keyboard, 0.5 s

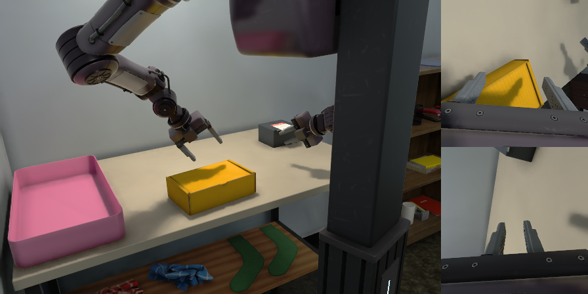R 211 391 1183, -61 45 65, 47 87 -16, 28. L -64 374 1051, 49 80 35, 85 -53 2, 91. Base. Camera 500, -2 33 94, 100 5 0

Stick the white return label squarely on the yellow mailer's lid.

R> d53 f15 w113 i2 e15 j13
